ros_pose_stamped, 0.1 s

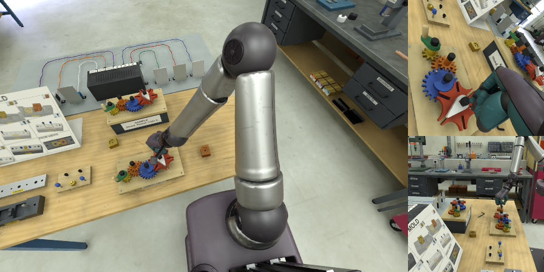R 406 274 119, 0 0 -100, 63 77 0, 0, tips 21 44 81, 17 47 124, 6 43 75, -10 40 66, -23 39 60. Base. Camera 10 143 836, 53 -9 -85, -17 -99 0
pose: {position: {x: 0.4062, y: 0.2742, z: 0.1192}, orientation: {x: -0.336, y: -0.942, z: -0.001, w: 0.001}}
gripper: {position: 0.0000}
thumb: {thumb_x: 0.0214, thumb_y: 0.0441, thumb_z: 0.0806}
index: {index_x: 0.0174, index_y: 0.0466, index_z: 0.1241}
middle: {middle_x: 0.0062, middle_y: 0.0432, middle_z: 0.0749}
ring: {ring_x: -0.0100, ring_y: 0.0399, ring_z: 0.0662}
little: {little_x: -0.0226, little_y: 0.0386, little_z: 0.0597}
base: {forward: 0.0000, left: 0.0000, turn_left: 0.000}

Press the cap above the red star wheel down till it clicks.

pose: {position: {x: 0.4061, y: 0.2743, z: 0.1066}, orientation: {x: -0.336, y: -0.942, z: -0.001, w: 0.000}}
thumb: {thumb_x: 0.0215, thumb_y: 0.0446, thumb_z: 0.0806}
index: {index_x: 0.0172, index_y: 0.0477, index_z: 0.1245}
middle: {middle_x: 0.0062, middle_y: 0.0429, middle_z: 0.0750}
ring: {ring_x: -0.0098, ring_y: 0.0398, ring_z: 0.0664}
little: {little_x: -0.0225, little_y: 0.0386, little_z: 0.0596}
